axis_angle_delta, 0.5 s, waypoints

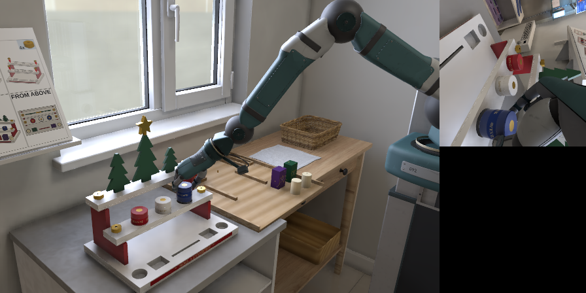R 455 -523 948, -16 -52 -84, 96 -26 -2, 25, tips 16 19 124, 16 72 125, 6 45 63. Base. Camera 1103 224 1439, -68 -65 -35, -70 72 3

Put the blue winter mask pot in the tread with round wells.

position: 0.0 0.1 -0.9; rotation: -0.22 0.86 0.46 0.6; gripper: 0.9; thumb: 0.1 1.4 -0.2; index: 0.1 -1.3 -0.3; middle: 0.0 0.0 0.0
base: 0.0 0.0 0.0
